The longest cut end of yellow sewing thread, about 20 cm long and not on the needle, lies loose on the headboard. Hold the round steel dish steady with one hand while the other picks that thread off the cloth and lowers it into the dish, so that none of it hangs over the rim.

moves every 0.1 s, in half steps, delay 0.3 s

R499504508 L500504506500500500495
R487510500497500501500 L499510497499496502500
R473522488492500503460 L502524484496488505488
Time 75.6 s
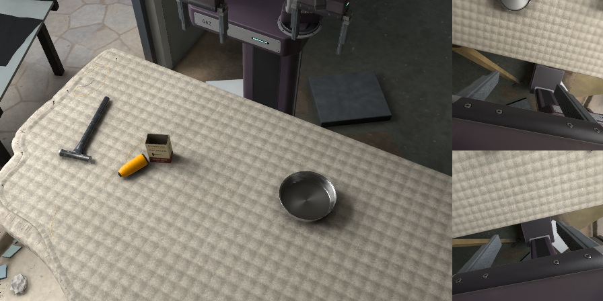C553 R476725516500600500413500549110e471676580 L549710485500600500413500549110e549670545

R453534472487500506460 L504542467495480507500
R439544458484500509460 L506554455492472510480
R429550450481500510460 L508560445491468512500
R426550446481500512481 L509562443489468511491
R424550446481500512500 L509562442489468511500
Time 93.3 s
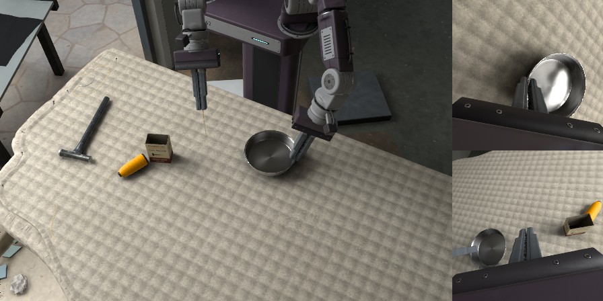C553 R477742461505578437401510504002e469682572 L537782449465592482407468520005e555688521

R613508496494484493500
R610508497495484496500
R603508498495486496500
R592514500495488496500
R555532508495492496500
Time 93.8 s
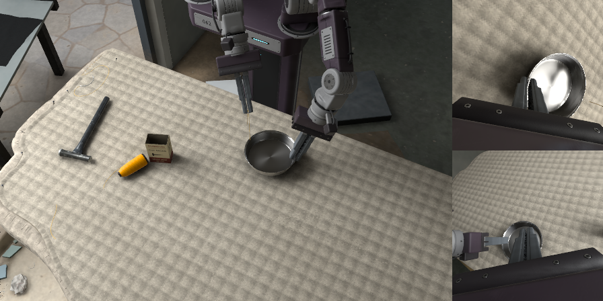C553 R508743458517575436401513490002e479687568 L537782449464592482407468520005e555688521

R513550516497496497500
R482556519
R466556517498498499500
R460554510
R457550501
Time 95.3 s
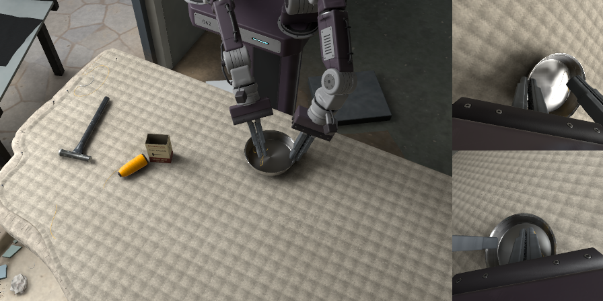C553 R515777446523573436403515481002e483710554 L537782449465592482407468520005e555688521

hold
hold
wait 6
R497502520500500500514
hold
R495500519
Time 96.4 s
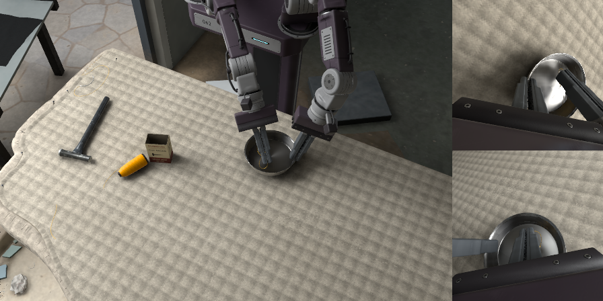C553 R518780444523573436403515481002e485718552 L537782449464592482407468520005e555688521

hold
R494500521498500499504
R496498522
R497496520
R496482522
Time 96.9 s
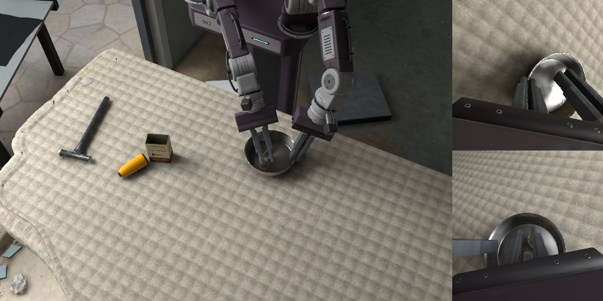C553 R518780444523573436403514481020e485719552 L537782449464592482407468520005e555688521

R494466528500500500506
R489446534
R484432543498500499508
R475428550
R465430553500500500507
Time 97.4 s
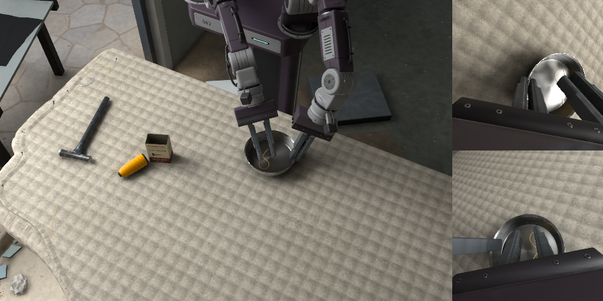C553 R517775446523573436403514482026e485713554 L537782449464592482407468520005e555688521

R461436552
R462442550500500500503
R468454539
R478468530
R487484518
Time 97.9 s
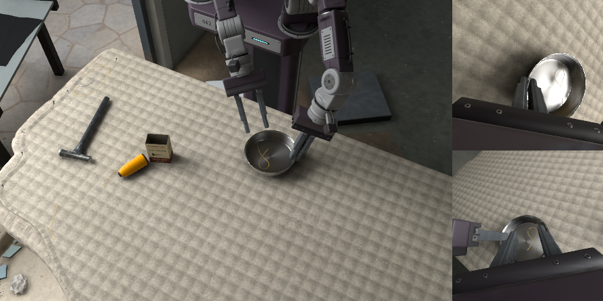C553 R510757457523572435403514482044e480692564 L537782449465592482407468520005e555688521

R494494511
hold
hold
L501482503500498500500
L506464496500494500500
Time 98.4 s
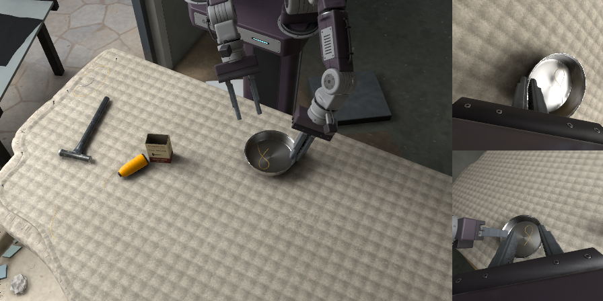C553 R506750461523572435403514482044e477685570 L537782449465592482407468520005e555688521

L519466479500484500500
L532484465499474502500
L538496455499468502500
L542498452499466502500
L541498454498466499500
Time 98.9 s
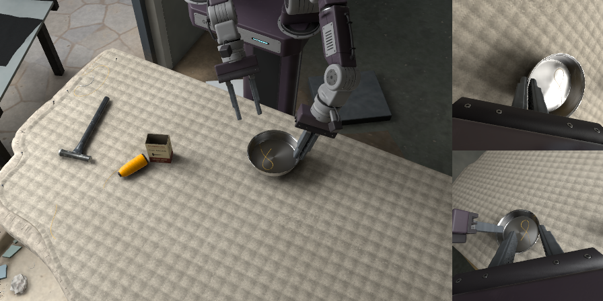C553 R506750461523572435403514482044e477684570 L540777445467592480406469512005e555687521

L543498454498466499500
L542498456497466501500
L541498460497466501500
L534504466497472501500
L524512475499478502500
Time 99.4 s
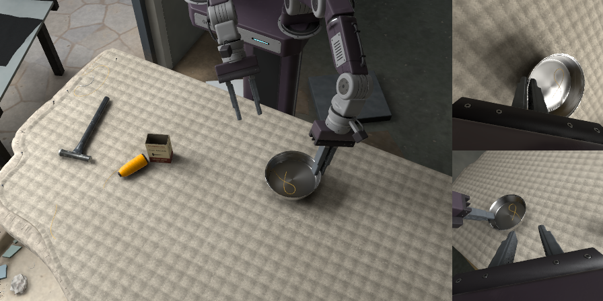C553 R506750461523572435403514482044e477684570 L552777431475593471407469482005e558694516

L512522490499486502500
L503528503
L498518512
hold
hold
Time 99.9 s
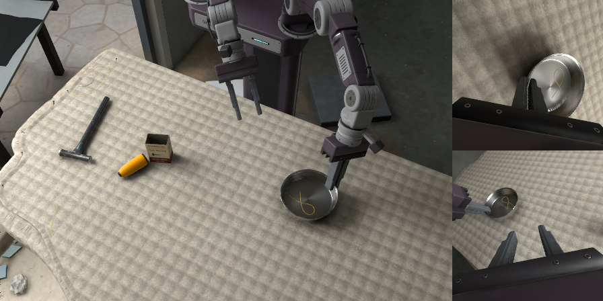C553 R506751461523572435403514482044e477684570 L559780422481593467412469463005e560704510

L498502512
hold
hold
hold
hold
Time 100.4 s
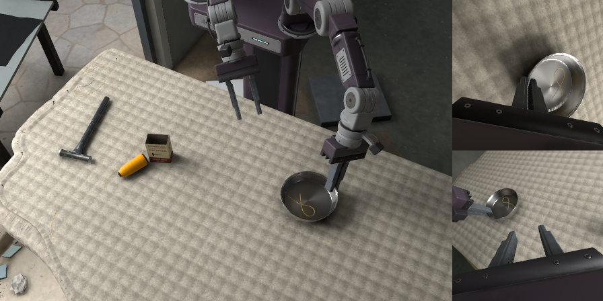C553 R506750461523572435403514482044e477684570 L559782422481592466412468464005e561704510

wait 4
L498504512498500499521
hold
hold
hold
L498498512500500500504
hold
L498494512
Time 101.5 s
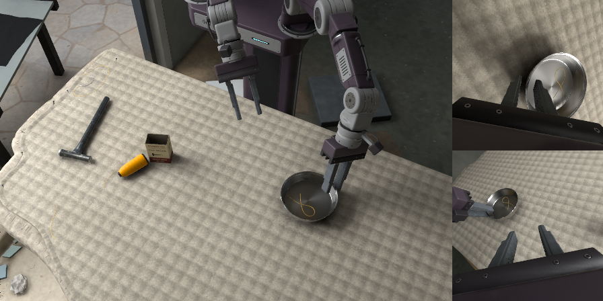C553 R506750461523572435403514482044e477684570 L559782422481592466412468464026e561704511

L502478518
L507458526500500500505
L514436537
L518422548500500500506
L523422553
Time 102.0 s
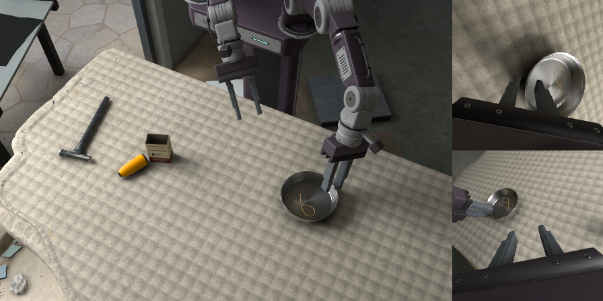C553 R506750461523572435403514482044e477684570 L559780423481592466412468464030e561702511

L525430552500500500503
L519446541
L512464530
L506484519
L500496511
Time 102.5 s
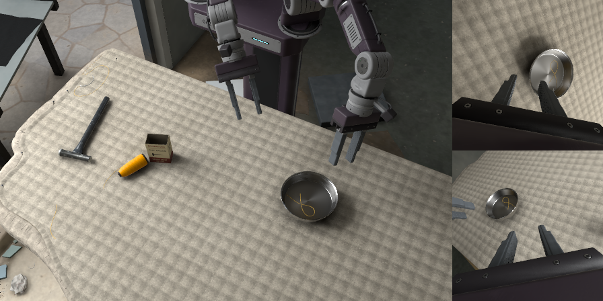C553 R506750461523572435403514482044e477684570 L565761432481592465412468464044e562688522

hold
hold
hold
hold
L496500509
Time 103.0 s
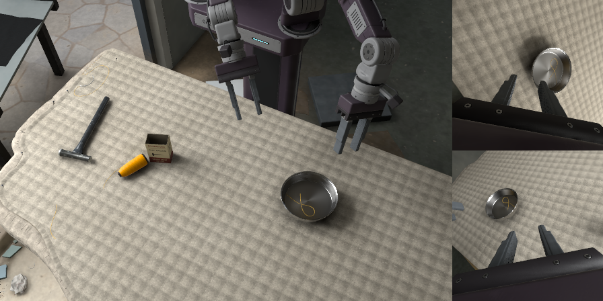C553 R506751461523572435403514482044e477685570 L567756436481592466412468464044e563685524

L496500509
L496500509
hold
hold
hold
hold
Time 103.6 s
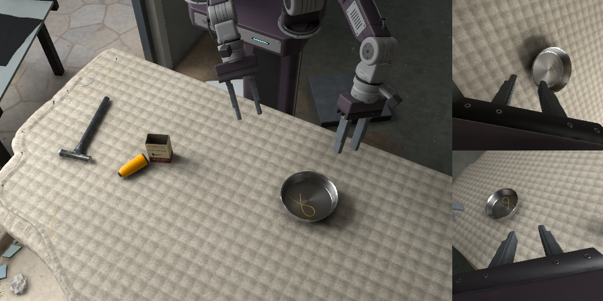C553 R506750461523572435403514482044e477684570 L567756436481592466412468464044e563685525

hold
hold
hold
hold
hold
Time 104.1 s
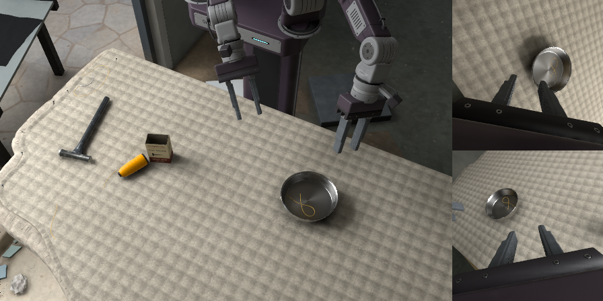C553 R506750461523572435403514482044e477684570 L567756436481592466412468464044e562685525

hold
hold
hold
hold
hold
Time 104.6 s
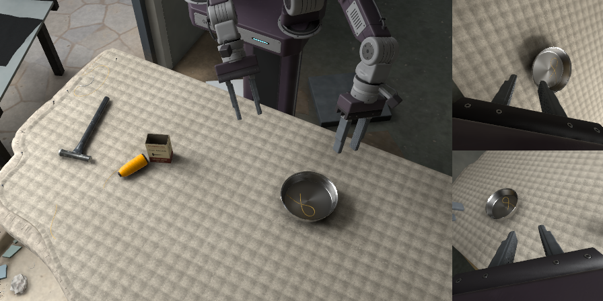C553 R506750461523572435403514482044e477684570 L567756436481592466412468464044e562685525

done
